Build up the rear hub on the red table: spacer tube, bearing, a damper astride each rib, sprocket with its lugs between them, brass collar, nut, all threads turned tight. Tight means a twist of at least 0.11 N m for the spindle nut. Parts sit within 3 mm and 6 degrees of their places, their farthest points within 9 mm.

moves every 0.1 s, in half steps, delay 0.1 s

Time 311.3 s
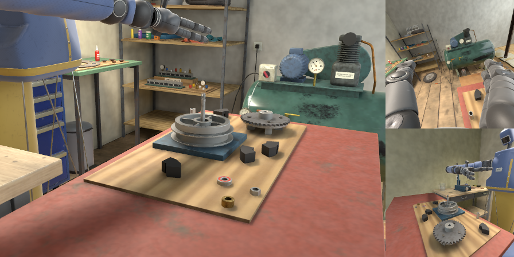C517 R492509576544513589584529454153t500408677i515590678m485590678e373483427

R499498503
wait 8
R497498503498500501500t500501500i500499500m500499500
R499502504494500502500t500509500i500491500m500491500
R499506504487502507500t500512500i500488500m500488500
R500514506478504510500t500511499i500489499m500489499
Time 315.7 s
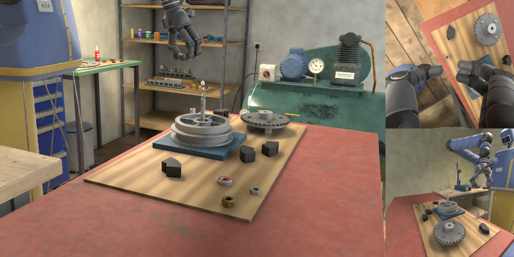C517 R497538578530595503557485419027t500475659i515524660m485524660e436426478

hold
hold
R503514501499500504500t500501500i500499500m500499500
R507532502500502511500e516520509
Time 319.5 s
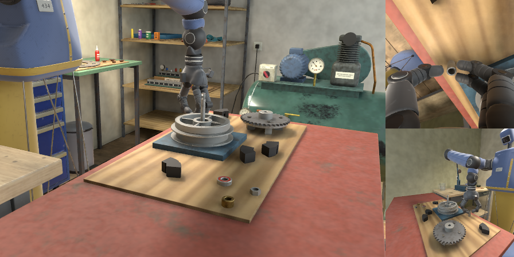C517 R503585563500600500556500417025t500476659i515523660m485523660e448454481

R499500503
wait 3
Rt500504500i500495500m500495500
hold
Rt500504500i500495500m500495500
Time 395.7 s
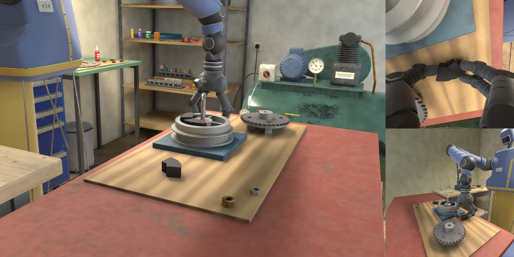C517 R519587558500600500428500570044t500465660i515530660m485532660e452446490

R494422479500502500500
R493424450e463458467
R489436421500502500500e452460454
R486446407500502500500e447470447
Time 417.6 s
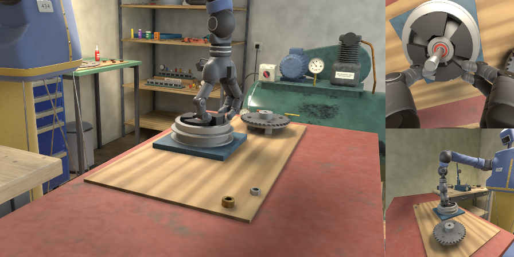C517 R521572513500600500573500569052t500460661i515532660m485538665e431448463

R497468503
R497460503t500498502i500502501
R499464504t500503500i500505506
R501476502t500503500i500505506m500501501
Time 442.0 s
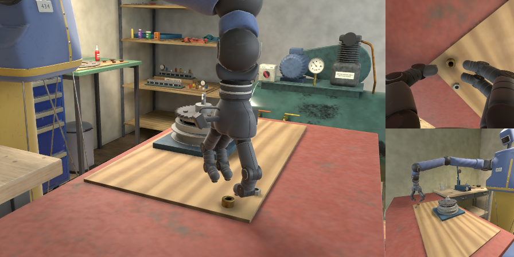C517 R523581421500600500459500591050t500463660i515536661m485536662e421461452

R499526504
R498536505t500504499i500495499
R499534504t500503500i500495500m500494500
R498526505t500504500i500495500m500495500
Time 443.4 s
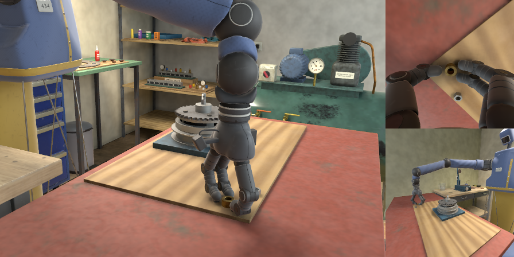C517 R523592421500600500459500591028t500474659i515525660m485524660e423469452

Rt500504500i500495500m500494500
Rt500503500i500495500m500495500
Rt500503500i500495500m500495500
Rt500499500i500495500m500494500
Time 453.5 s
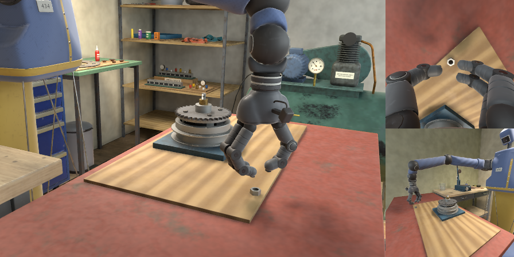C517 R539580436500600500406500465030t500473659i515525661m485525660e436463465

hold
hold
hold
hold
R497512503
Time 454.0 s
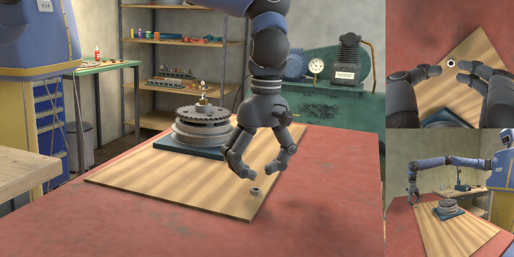C517 R540581436500600500406500465030t500473659i515525661m485525660e436463465

R497526503
R497536503
R497534503
R497530503
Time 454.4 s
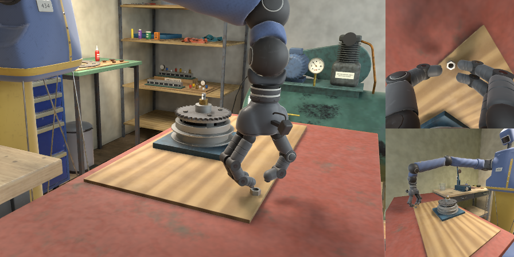C517 R539587436500600500406500465030t500473659i515525661m485525660e437467465

R496518501
R497508503
R497502503
hold
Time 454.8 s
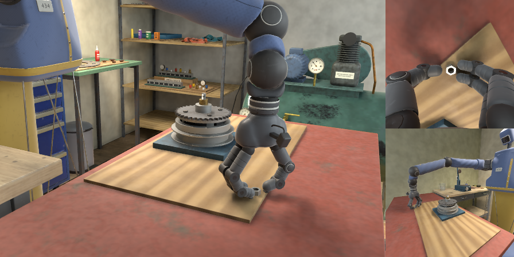C517 R539592436500600500406500465030t500473659i515525661m485525660e438470465

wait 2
Rt500505500i500494500m500495501
hold
Rt500505500m500495500
Rt500503500i500494500m500494500
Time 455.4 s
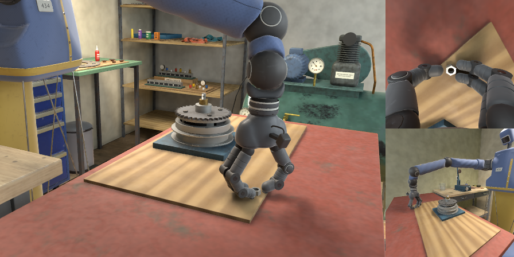C517 R539592436500600500406500465023t500476659i515521661m485522660e438470466

Rt500503500i500494500m500494500
Rt500503500m500495500
Rt500504500i500494500m500495500
Rt500499500i500494500m500494500
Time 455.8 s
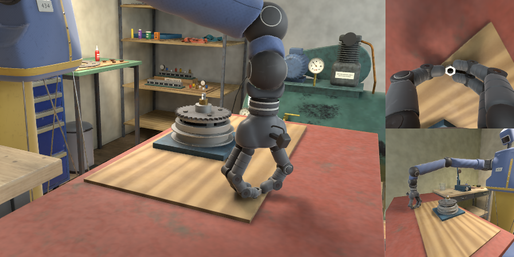C517 R539592436500600500406500465013t500480659i515515661m485516660e438470466

Ri500494499m500499499
Ri500494499
Rt500504498i500499498m500499498
Rt500506498i500498498m500497499
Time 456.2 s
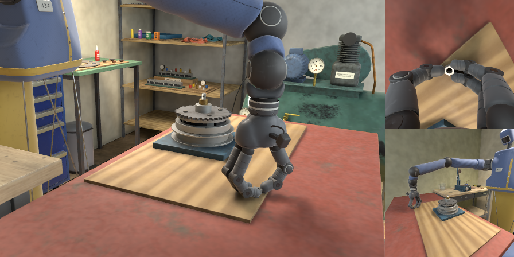C517 R539592436500600500406500465012t500478659i515511661m485514660e438470465

Rt500505498i500499498
Rt500503499
hold
hold
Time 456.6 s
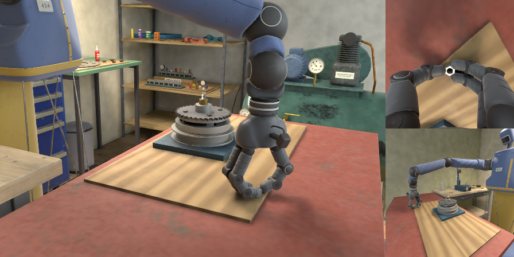C517 R539592436500600500406500465010t500480659i515512660m485513660e438470466

R497482503500498500500
R497466503500496500500i500497499
R498452505500488500500
R494450513500480500500
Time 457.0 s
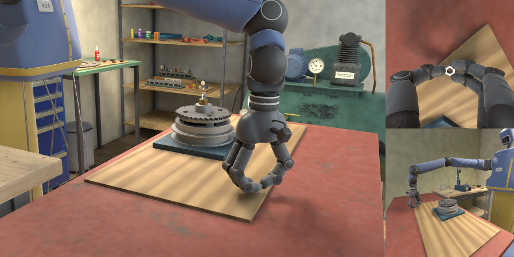C517 R539589436500600500407500464010t500480659i515512660m485513660e437468465

R487452530500474500500
R483454547500468500500
R477456561500464500500t500503499
R475460566501462502500
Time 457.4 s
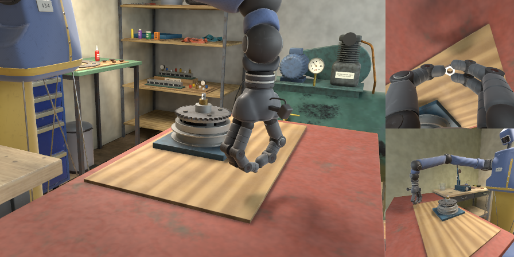C517 R537579443501600500417500444010t500480659i515512661m485513660e433459462

R474462571501462502500t500504498m500497498
R474464575501464502500
R473464573501464502500
R473464573503462501500
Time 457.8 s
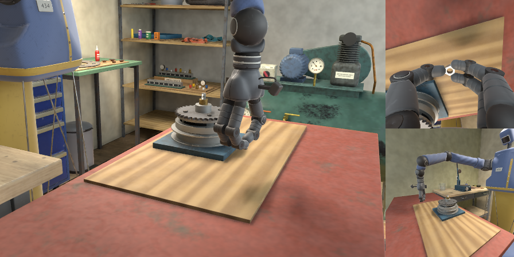C517 R532571458500600499436500423010t500480659i515512661m485513660e427449459

R474464575503462501500
R474464575501464502500
R474464575500464500500e494464508
R473466573503462501500e494468508
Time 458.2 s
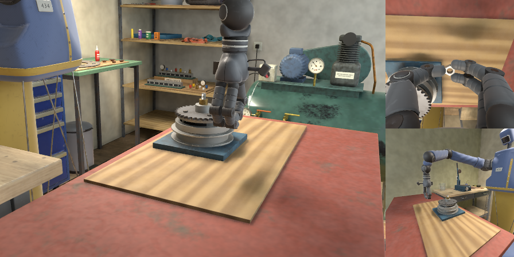C517 R526564473500600499459499409010t500480659i515512661m485513660e423441458

R473464573503462501500
R476464575501462502500
R476464575501464502500
R476462575501464502500
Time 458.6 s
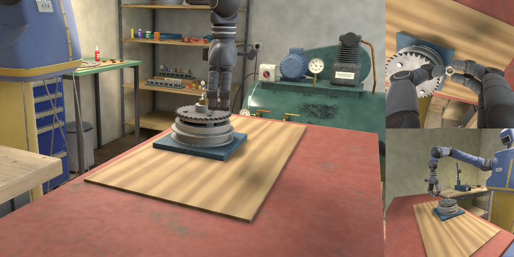C517 R520557488500600499487499401010t500480659i515512661m485513660e421433460

R474464575502462499500
R474464575502462499500
R473466571501464502500
R476468570501466502500
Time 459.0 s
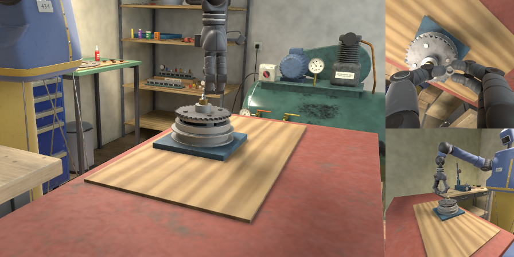C517 R515550504501600500514500401010t500480659i515512661m485513660e420427462

R481474560501470502500e507476519
R483482547501474502500
R490492531500482500500
R493504517500490500500
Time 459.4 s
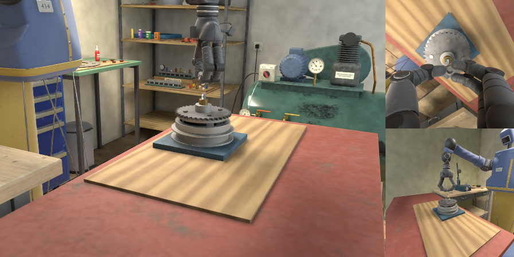C517 R511546515500600499535499406010t500480659i515512661m485513660e421421466

R496516508503494501500
R497524503503496501500
R498518501500498500500
R499508503
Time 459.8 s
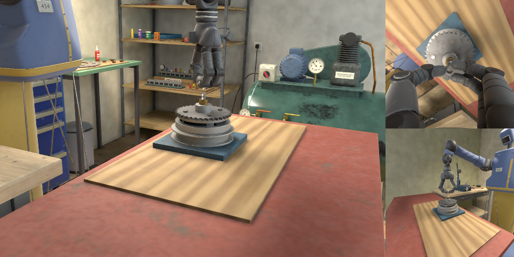C517 R511550516500600500539501408010t500480659i515512661m485513660e422422466

hold
hold
hold
hold
R499506503
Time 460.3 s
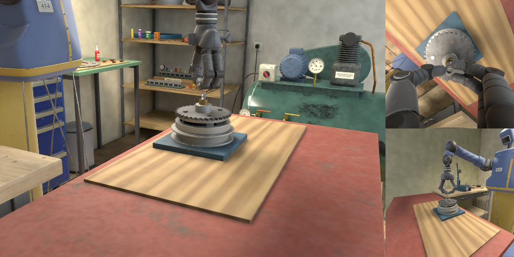C517 R511551516500600500539500408010t500480659i515512661m485513660e422423466

R499514503
R499514503
R499510503
R499506503
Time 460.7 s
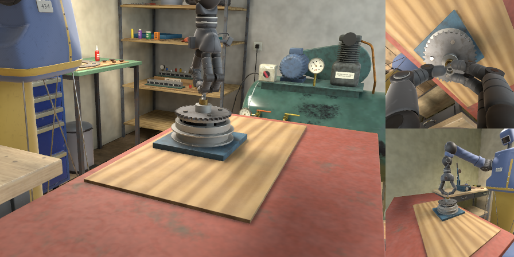C517 R511553516500600500539500408010t500480659i515512661m485513660e423424466

R497506503
R499506503
R498508501
R499506503
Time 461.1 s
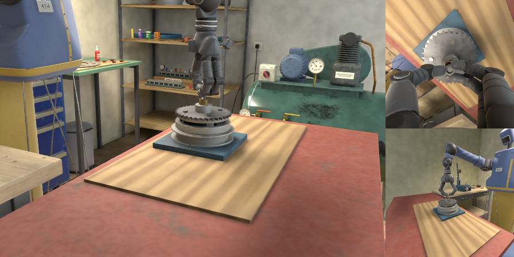C517 R511556516500600500539500408010t500480659i515512661m485513660e424426465

R497502503
hold
hold
R499502503500524500500i500496498m500495498
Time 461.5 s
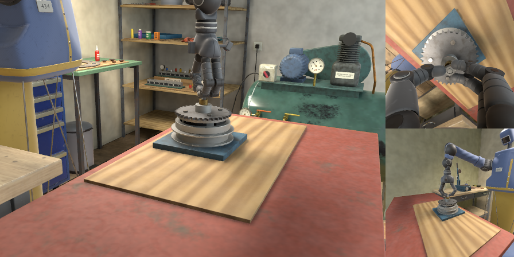C517 R511556516500600500539500408010t500481658i515512660m485513659e424426465

R499502503500552500500t500505499
R497500503500576500500t500505498e502524489
R497500503500592500500
R497500503500600500500m500495497
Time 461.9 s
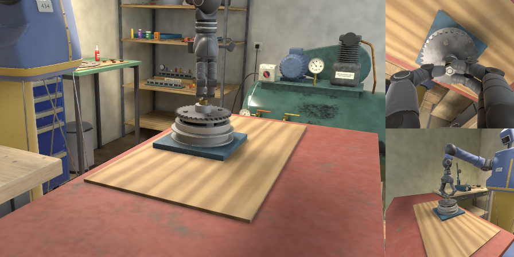C517 R511556516500600500499500400009t500481659i515512660m485513660e424429464

R497500503500602500500e499532485
R497500503500602500500
R497500503500600500500
R497500503500600500500e500528489
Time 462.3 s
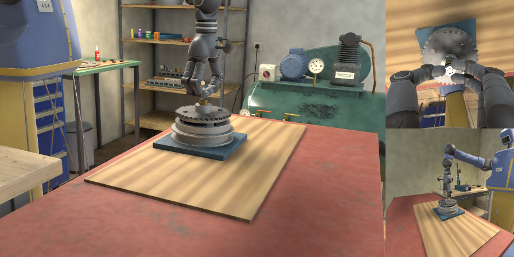C517 R511557516500600500431500427009t500481658i515512660m485513659e423434461

R497500503500602500500
R497500503500602500500
R497500503500600500500e501528491
R497500503500600500500
